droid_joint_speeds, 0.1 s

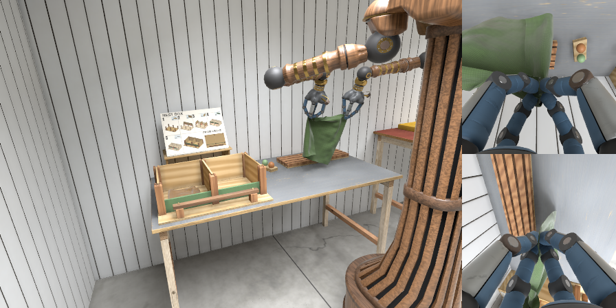R joints 42 83 -102 126 58 -77 -45, 614 -78 373, 34 10 -94, -66 74 -16, 1, tips 0 -10 181, 11 1 180, 3 11 184, -10 -2 184. L joints 53 78 -96 127 57 -87 28, 634 179 397, 36 0 -93, -65 72 -25, 8, tips 0 14 173, 12 0 172, -1 -13 173, -13 1 173. Torso joints 534. Base. Camera -776 1164 683, 91 -28 -30, -31 -95 -7

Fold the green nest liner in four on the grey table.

[-0.14, 0.19, 0.05, -0.05, 0.07, -0.25, -0.02, 1.00, 0.000, 0.000, 0.000, 0.000, 0.000, 0.000, 0.000, 0.000, 0.000, 0.000, 0.000, 0.000, -0.03, -0.02, -0.03, -0.04, -0.06, 0.02, 0.01, 1.00, 0.000, 0.000, 0.000, 0.000, 0.000, 0.000, 0.000, 0.000, 0.000, 0.000, 0.000, 0.000, 0.000, 0.000, 0.000, 0.00]
